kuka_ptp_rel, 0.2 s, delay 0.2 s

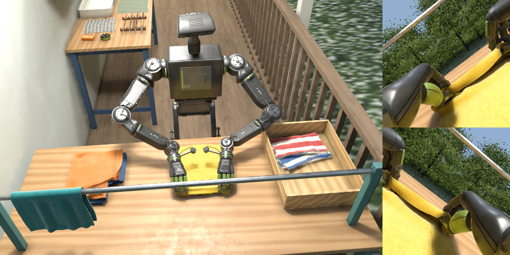R joints 69 34 -107 97 -25 -58 113, 601 -92 833, 65 12 -75, 74 13 66, 0, tips 18 44 122, 22 60 127, 3 56 126, -13 50 122, -27 52 109. L joints 52 34 -84 96 -27 -52 97, 600 79 831, 64 -13 -76, -74 13 -65, 0, tips 15 -40 124, 22 -56 127, 1 -54 126, -12 -47 122, -27 -49 109. Torso joints 392. Base. Camera 1617 -79 2119, -75 2 -66, 6 100 -3

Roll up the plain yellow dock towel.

R: PTP_REL {A1 -0.27, A2 -0.28, A3 -1.45, A4 0.23, A5 -3.00, A6 -2.27, A7 2.28}
R: GRIP(0.2)
L: PTP_REL {A1 -1.56, A2 -0.06, A3 0.23, A4 0.36, A5 -3.76, A6 -1.27, A7 1.68}
L: SET_middle({middle_x 0.4, middle_y 0.9, middle_z 0.2})
SET_torso({t1 -0.9})
